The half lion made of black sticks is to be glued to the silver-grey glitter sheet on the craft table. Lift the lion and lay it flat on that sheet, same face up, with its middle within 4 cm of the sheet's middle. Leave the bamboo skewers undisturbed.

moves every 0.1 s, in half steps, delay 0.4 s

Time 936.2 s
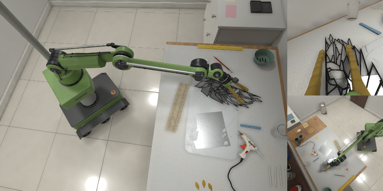C566 R625780363572555458450499413075e436726410

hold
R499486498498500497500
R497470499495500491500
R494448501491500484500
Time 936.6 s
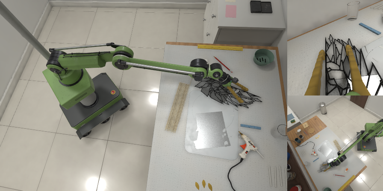C566 R625780363572554458450499413074e436725410

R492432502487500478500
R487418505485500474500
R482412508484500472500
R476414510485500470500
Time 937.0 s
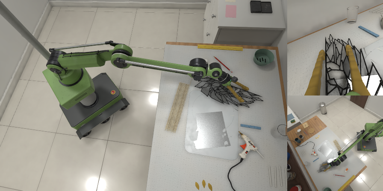C566 R625776363575550456450499413074e435721411

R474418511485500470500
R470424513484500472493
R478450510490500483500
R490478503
